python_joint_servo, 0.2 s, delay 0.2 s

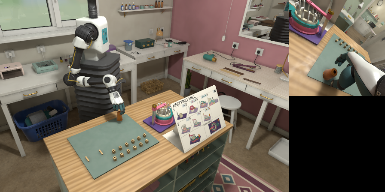R joints -23 14 123 -14 -74 50, 299 -332 884, 0 0 -100, 76 -65 0, 52, tips 15 14 124, 23 80 125, 6 81 125, -10 41 66, -21 39 60. Torso joints 446. Base. Camera 753 -1387 1672, -22 83 -51, 96 27 2
arm.servo_j([-0.403, 0.239, 2.140, -0.253, -1.296, 0.868])
arm.gripper.move(0.052)
arm.move_thumb(0.015, 0.014, 0.124)
arm.move_index(0.023, 0.080, 0.125)
arm.move_middle(0.006, 0.081, 0.125)
arm.move_ring(-0.010, 0.041, 0.066)
arm.move_little(-0.021, 0.039, 0.060)
torso.move(0.446)
base.move(0.000, 0.000, 0.000)

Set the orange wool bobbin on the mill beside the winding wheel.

arm.servo_j([-0.413, 0.222, 2.074, -0.270, -1.220, 0.879])
arm.move_ring(-0.010, 0.041, 0.065)
